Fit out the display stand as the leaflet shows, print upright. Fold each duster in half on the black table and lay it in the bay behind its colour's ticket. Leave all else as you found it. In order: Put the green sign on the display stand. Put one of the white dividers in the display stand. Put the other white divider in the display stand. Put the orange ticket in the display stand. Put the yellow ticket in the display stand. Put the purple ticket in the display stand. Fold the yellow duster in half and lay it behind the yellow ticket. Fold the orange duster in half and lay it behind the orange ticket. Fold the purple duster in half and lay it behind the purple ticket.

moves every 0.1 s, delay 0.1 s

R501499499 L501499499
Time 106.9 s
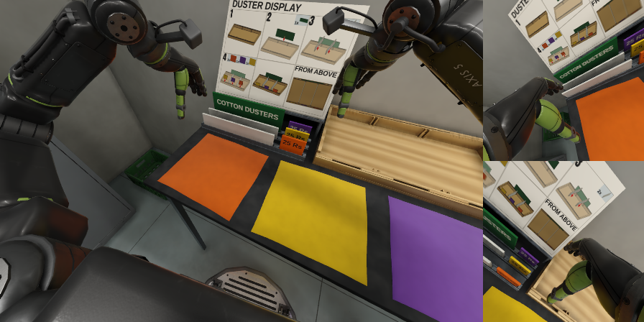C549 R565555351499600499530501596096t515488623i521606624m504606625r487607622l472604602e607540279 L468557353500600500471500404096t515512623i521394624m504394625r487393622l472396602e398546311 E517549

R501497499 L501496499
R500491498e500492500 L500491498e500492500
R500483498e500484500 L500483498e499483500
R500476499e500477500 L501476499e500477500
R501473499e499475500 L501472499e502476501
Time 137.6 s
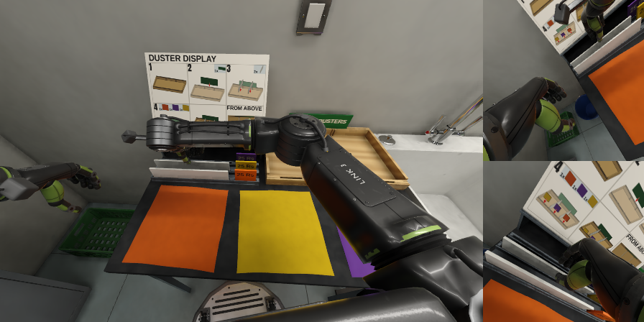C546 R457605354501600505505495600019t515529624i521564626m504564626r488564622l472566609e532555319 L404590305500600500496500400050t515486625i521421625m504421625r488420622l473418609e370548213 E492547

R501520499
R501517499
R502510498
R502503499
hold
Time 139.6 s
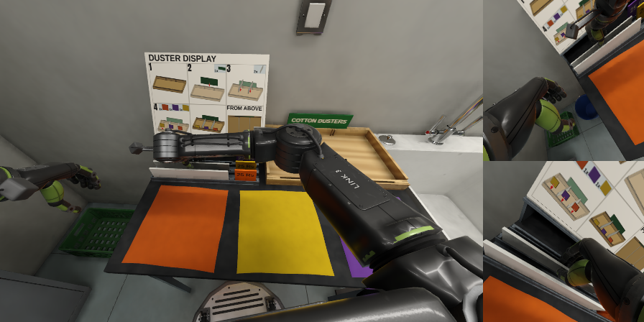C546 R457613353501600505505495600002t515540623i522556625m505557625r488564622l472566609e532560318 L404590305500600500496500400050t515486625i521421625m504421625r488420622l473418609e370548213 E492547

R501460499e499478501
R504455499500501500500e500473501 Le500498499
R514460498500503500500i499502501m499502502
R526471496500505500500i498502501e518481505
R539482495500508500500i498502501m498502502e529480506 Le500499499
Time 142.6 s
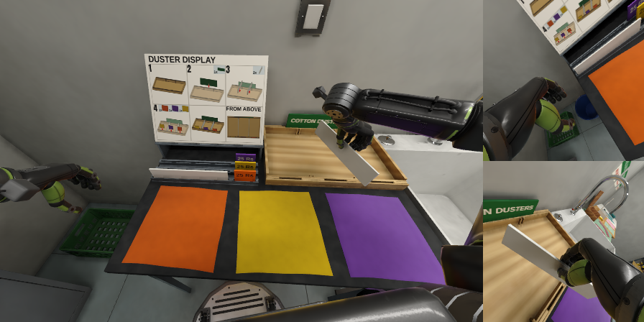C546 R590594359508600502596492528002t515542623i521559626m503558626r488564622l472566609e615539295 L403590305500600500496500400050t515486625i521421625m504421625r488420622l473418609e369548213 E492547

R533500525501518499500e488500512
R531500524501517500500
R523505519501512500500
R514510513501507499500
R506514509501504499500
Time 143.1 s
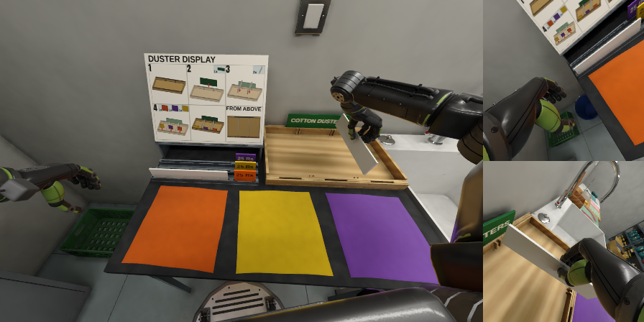C546 R606596371509600499600491500002t515542623i521559626m503558626r488564622l472566609e608540302 L403590305500600500496500400050t515486625i521421625m504421625r488420622l473418609e369548213 E492547

R502516507
R500510504
hold
R500499499
hold
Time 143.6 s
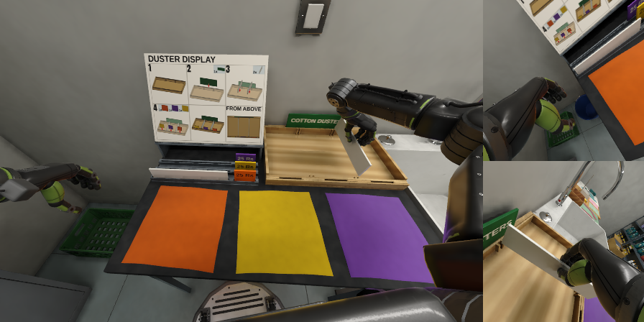C546 R607601374509600499600491497002t515542623i521559626m503558626r488564622l472566609e605543305 L403590305500600500496500400050t515486625i521421625m504421625r488420622l473418609e369548213 E492547

hold
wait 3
R499498499
hold
R499499499
hold
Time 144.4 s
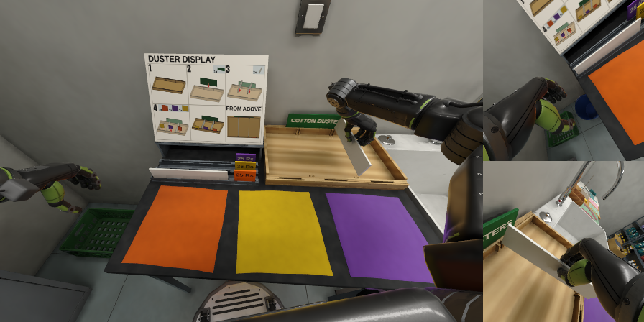C546 R607601374509600500600491497002t515542623i521559626m503558626r488564622l472566609e605543305 L403590305500600500496500400050t515486625i521421625m504421625r488420622l473418609e369548213 E492547

R500499499
hold
R500499500499499498500
R499500502499498495500
R499501502499499493500
R500501502499499493500
R500502502499499494500
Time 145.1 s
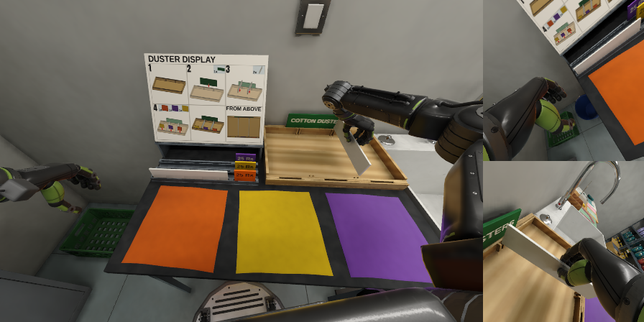C546 R606602375516599498599484499002t515542623i521559626m503558626r488564622l472566609e603543307 L403590305500600500496500400050t515486625i521421625m504421625r488420622l473418609e369548213 E492547

R500503501499499494500
R500505500499499496500
R500507500
R501507501
R501505502
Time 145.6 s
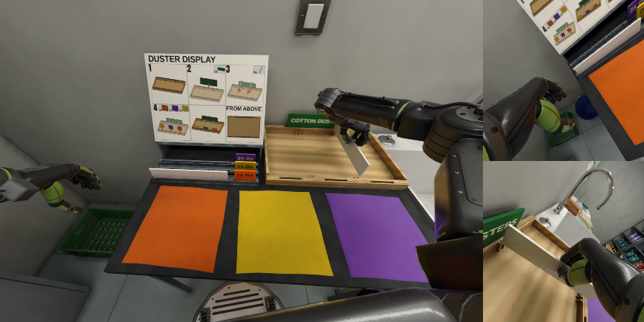C546 R607604376524597497597476501002t515542623i521559626m503558626r488564622l472566609e600545309 L404590305500600500496500400050t515486625i521421625m504421625r488420622l473418609e369548213 E492547

R500504502
R500504501501500500500
R500506499e499499500
R500507498501500500500
R500504499
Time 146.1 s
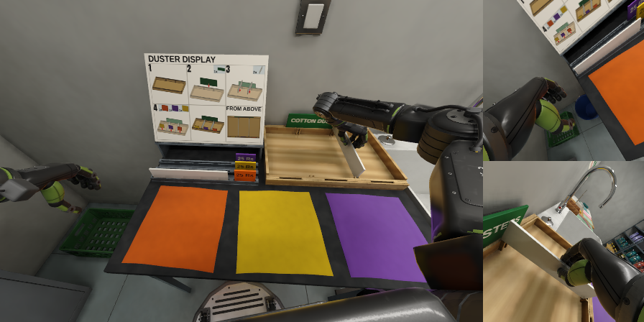C546 R607608377524597497597476501002t515542623i521559626m503558626r488564622l472566609e599546310 L403590305500600500496500400050t515486625i521421625m504421625r488420622l473418609e369548213 E492547

hold
hold
R500495499
R500489499
R501484499
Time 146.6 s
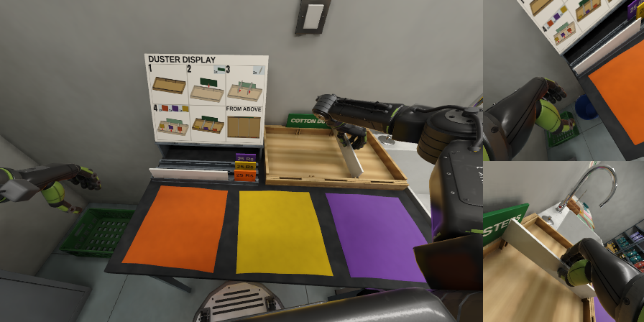C546 R607608377524597498597476501002t515542622i521559626m503558626r488564622l472566609e599546310 L403590305500600500496500400050t515486625i521421625m504421625r488420622l473418609e369548213 E492547

R501483498
R500483499
R500485499
R500491499
hold
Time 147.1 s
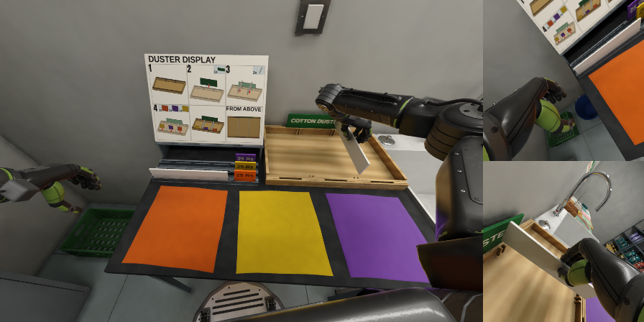C546 R607601377524597498597476501002t515542622i521559626m503558626r488564622l472566609e600543309 L403590305500600500496500400050t515486625i521421625m504421625r488420622l473418609e369548213 E492547

hold
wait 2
R501502498498500500500
R502505498496500500500
R502507498495500500500
R501507499496500500500
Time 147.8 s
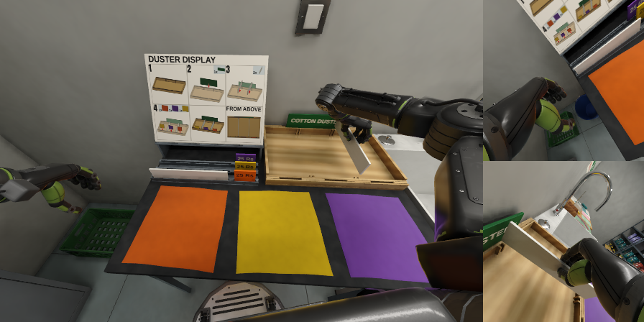C546 R607602376524597495597476501002t515542622i521559626m503558626r488564622l472566609e599543309 L403590305500600500496500400050t515486625i521421625m504421625r488420622l473418609e369548213 E492547

R501508499
R501507499
R501505500
R501503502
R500503502
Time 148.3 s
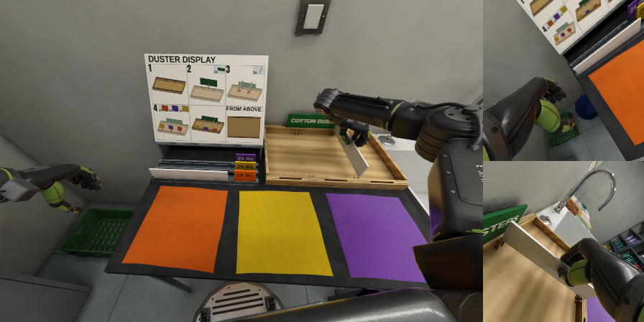C546 R607606376524597492597477502002t515542622i521559626m503558626r488564622l472566609e598546310 L403590305500600500496500400050t515486625i521421625m504421625r488420622l473418609e369548213 E492547

R500504501501500500500
R500506499
R500507498501500500500
R500505499501500500500
hold
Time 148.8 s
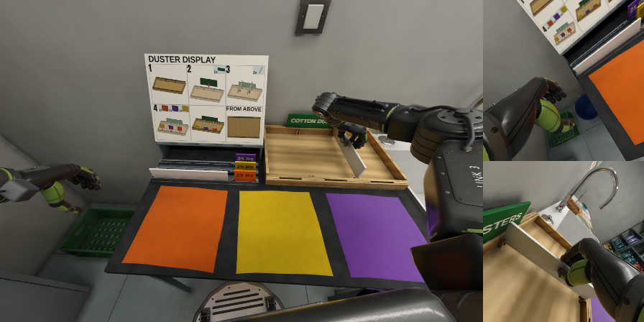C546 R607609377524597492597476502002t515542622i521559626m503558626r488564622l472566609e597547311 L403590305500600500496500400050t515486625i521421625m504421625r488420622l473418609e369548213 E492547

hold
hold
R501503498
R501508498
R500510498
R500508498501500500500e498502502
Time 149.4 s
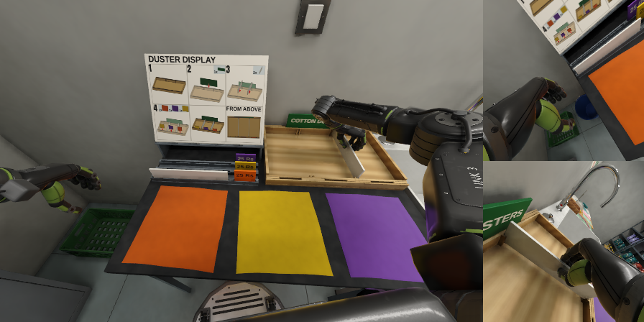C546 R607612377524597493597476502002t515542622i521559626m503558626r488564622l472566609e597549311 L403590305500600500496500400050t515486625i521421625m504421625r488420622l473418609e369548213 E492547

R500504498e499499501
hold
hold
hold
Rt500505498i500497499m500498499
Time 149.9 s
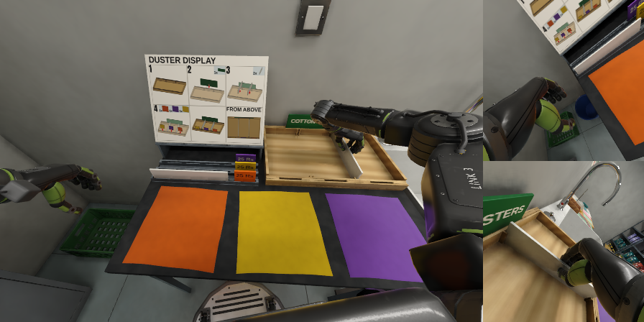C546 R607614376524597494597476501001t515542622i521559626m503558626r488564622l472566609e597549311 L403591305500600500496500400050t515486625i521421625m504421625r488420622l473418609e369548213 E492547

R501501499t500502500i500499500m500499500
Rt500499500i500501500m500501500r500501500l500501500
R501498499t500497500i500503500m500503500r500504500l500504500
R501488499t500495500i500505499m500505499r500506500l500506500
R500475498t500490501i500506499m501506499r500502500l500503500
R496467494500497501500t500492501i500503499m501503499r500497500l500497500
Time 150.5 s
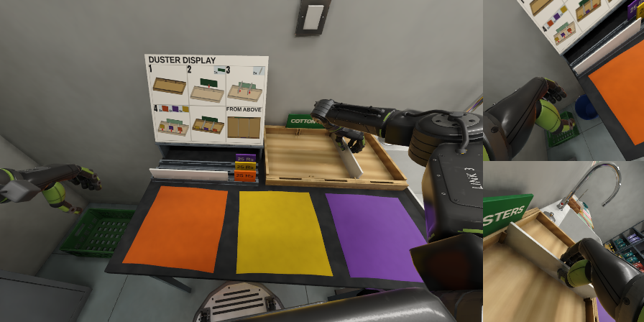C546 R607613376524597493597476502008t514539623i521562626m503561626r488568622l472570609e598548311 L403591305500600500496500400050t515486625i521421625m504421625r488420622l473418609e369548213 E492547

R491467489500494502500t500495501l500495500
R485477480500489504500t500498501i500499500
R479489473500484505500i500499500e525488478
R476494469500482505500t501499500
R474496469500482506500t501499500
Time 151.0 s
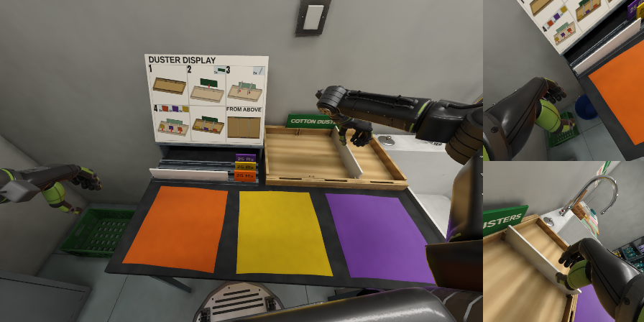C546 R601600369520598497597481517019t514531624i521564625m504564625r488565622l473567609e607541303 L403590305500600500496500400050t515486625i521421625m504421625r488420622l473418609e369548213 E492547

R474496470499482506500
R473496470499482506500
R471496473500483505500
R468497476500483505500
R464497481499484504500e499496500
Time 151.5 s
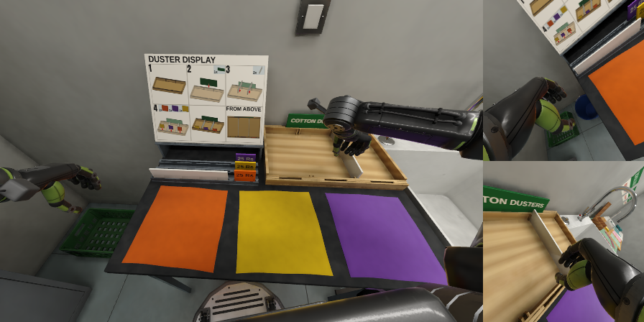C546 R585598353510599503587490549019t515530624i521564625m504564625r488565622l473567609e617540292 L403590305500600500496500400050t515486625i521421625m504421625r488420622l473418609e369548213 E492547

R459498485499486503500e493493508
R453499490499487502500e484493518
R450500493499488501500e477493524
R447500496499488501500e469492528
R446500497500489501500e464494529
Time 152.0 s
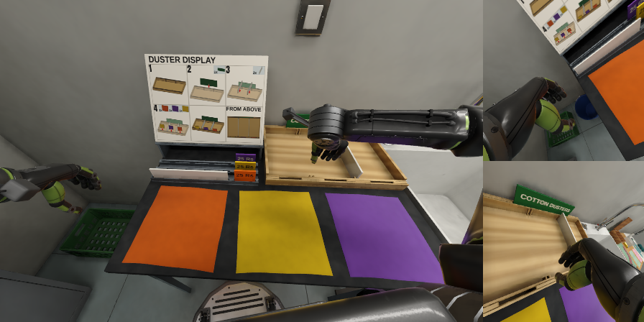C546 R562597346505600503571494570019t515530624i521564625m504564625r488565622l473567609e611537299 L403590305500600500496500400050t515486625i521421625m504421625r488420622l473418609e369548213 E492547

R445499498500489500500e463493528
R445500498500489500500
R445499498500489501500
R446500497500489501500
R446500498500489501500e456497517
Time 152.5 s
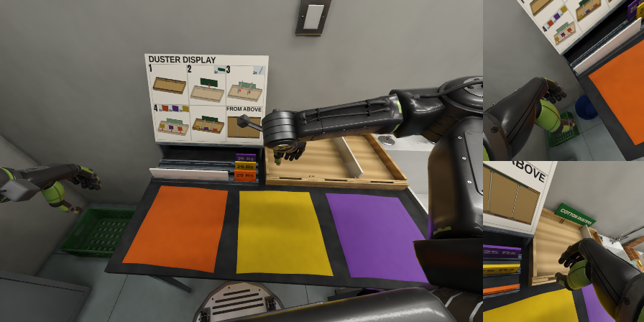C546 R532597346504600504555495583019t515530624i521564625m504564625r488565622l473567609e590535313 L404590305500600500496500400050t515486625i521421625m504421625r488420622l473418609e369548213 E492547

R446500498500489500500e455496514
R446499498500488500500e456499511
R445499497500488501500e456500508
R446499498500489501500
R446499498501489501500
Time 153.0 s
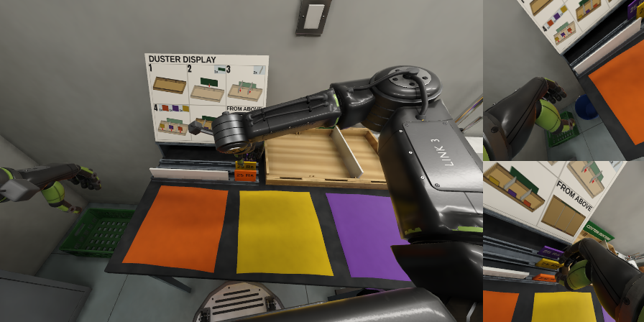C546 R501597345503600504536495593019t515530624i521564625m504564625r488565622l473567609e566533320 L404590305500600500496500400050t515486625i521421625m504421625r488420622l473418609e370548213 E492547

R446500498501489501500
R447500498500489501500e456503498
R447499498500489500500e457502495
R448499498501489500500e458510494
R456505497501491501500e467524496
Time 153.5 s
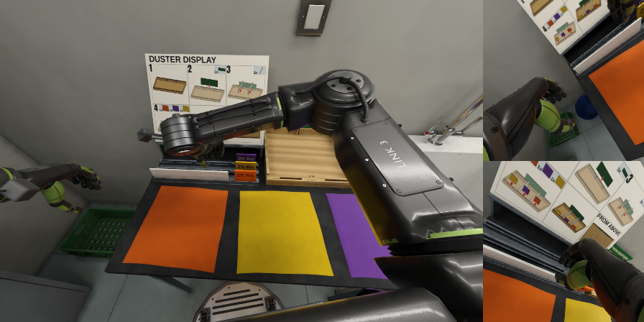C546 R471598344502600504516495599019t515530624i521564625m504564625r488565622l473567609e542536320 L404590305500600500496500400050t515486625i521421625m504421625r488420622l473418609e370548213 E492547

R469510498501494501500e478532498
R484515500500496501500e486530499
R494517500e495526500
R499511499e498517500
R501502499
